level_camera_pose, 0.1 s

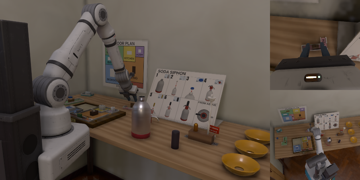R -10 351 1345, 26 77 59, 91 0 -41, 37. Base. Camera 422, 0 21 98, 100 -2 0
R497588586526577559591500459037 B500500500

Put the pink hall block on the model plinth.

R498589587
